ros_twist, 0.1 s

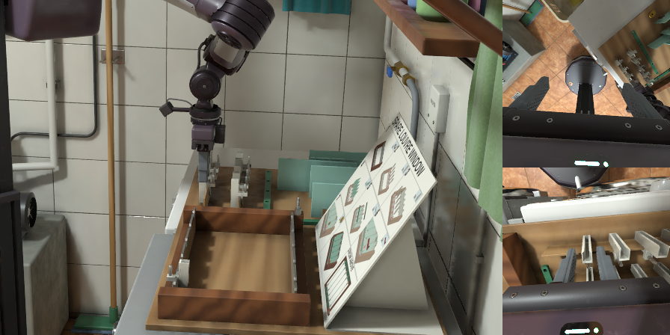R 303 -247 82, 0 0 -100, 71 71 0, 30. L 482 36 479, 0 0 -100, 0 -100 0, 110. Base. Camera -783 -1547 669, 65 69 -32, 73 -68 4

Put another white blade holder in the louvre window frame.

right_twist: {linear: {x: 0.000, y: 0.004, z: 0.000}, angular: {x: 0.00, y: 0.00, z: 0.00}}
right_gripper: {position: 0.000}
left_twist: {linear: {x: 0.000, y: 0.000, z: 0.000}, angular: {x: 0.00, y: 0.00, z: 0.00}}
left_gripper: {position: 0.110}
cmd_vel: {linear: {x: 0.000, y: 0.000}, angular: {z: 0.00}}
